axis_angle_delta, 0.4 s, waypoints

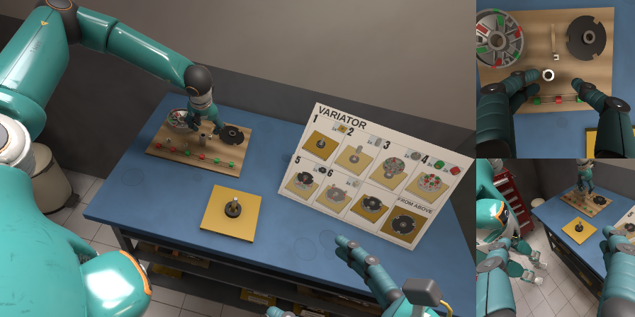R 403 -97 330, -25 83 -50, 97 25 -5, 126, tips 0 -75 146, 12 74 147, -12 74 147. L 460 449 101, 23 25 -94, 74 -68 0, 45, tips 0 32 145, 12 -31 147, -12 -31 147. Base. Camera 217 -133 687, 37 55 -75, 90 -41 14

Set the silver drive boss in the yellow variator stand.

right position: 0.0 0.0 0.0
left position: -0.4 1.2 -4.8; rotation: -0.98 0.22 0.02 0.5; gripper: 3.4; thumb: 0.0 -0.6 0.0; index: 0.0 0.6 0.0; middle: 0.0 0.6 0.0
base: 0.0 0.0 0.0
